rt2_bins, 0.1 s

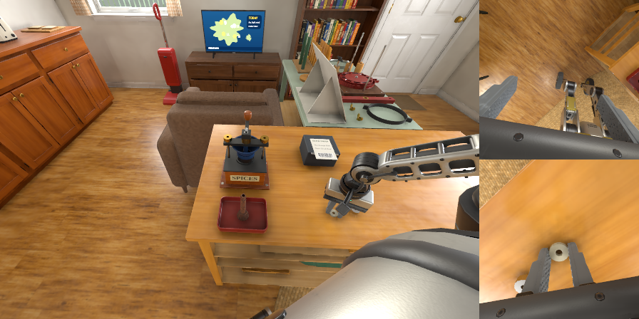R 236 -437 13, 0 0 -100, 79 61 0, 25. L 417 288 426, 0 0 -100, 0 -100 0, 110. Base. Head -27 46. Camera 112 -36 548, 62 -31 -72, -45 -89 0

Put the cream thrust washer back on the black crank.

0 128 128 134 128 128 129 211 128 128 128 128 128 128 0 128 128 128 128 128
